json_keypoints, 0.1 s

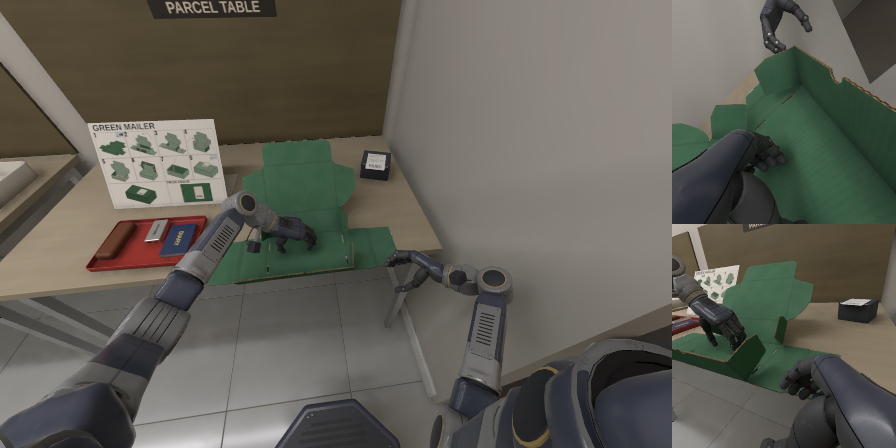R 439 -209 861, 4 71 -71, 97 14 19, 59, tips 15 9 124, 21 84 125, 4 84 125, -12 85 122, -27 87 109. L 584 64 837, 11 0 -99, -5 100 -1, 69, tips 15 -4 124, 19 -85 125, 4 -91 125, -12 -92 122, -27 -91 108. Base. Head -6 47. Camera 109 -9 1449, 68 -8 -73, -11 -99 0
{"right": {"points": [434.8, -293.7, 945.8, 400.4, -214.5, 853.5, 477.6, -203.2, 868.6], "thumb": [15.0, 9.4, 124.5], "index": [20.9, 83.7, 125.4], "middle": [4.3, 84.1, 125.2], "ring": [-12.4, 85.3, 121.7], "little": [-27.2, 86.5, 109.3]}, "left": {"points": [570.8, 64.8, 956.4, 581.6, 108.8, 836.7, 586.2, 19.8, 837.6], "thumb": [14.9, -4.0, 124.0], "index": [19.3, -85.0, 124.9], "middle": [3.7, -91.3, 125.2], "ring": [-12.3, -92.0, 121.7], "little": [-27.4, -91.5, 108.4]}, "base": [0.0, 0.0, 0.000], "head": [-0.112, 0.821]}

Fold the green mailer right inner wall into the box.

{"right": {"points": [416.2, -333.3, 885.4, 393.5, -235.4, 808.7, 472.5, -242.4, 817.9], "thumb": [15.2, 8.7, 124.5], "index": [21.3, 83.6, 125.3], "middle": [4.3, 84.2, 125.2], "ring": [-12.5, 85.1, 121.7], "little": [-27.2, 86.6, 109.3]}, "left": {"points": [569.8, 64.6, 943.8, 579.6, 111.8, 824.3, 583.9, 18.4, 824.4], "thumb": [14.6, -3.2, 124.1], "index": [20.8, -90.5, 125.1], "middle": [3.8, -90.7, 125.2], "ring": [-12.2, -92.2, 121.7], "little": [-27.8, -93.6, 107.4]}, "base": [0.2, 0.1, 0.000]}
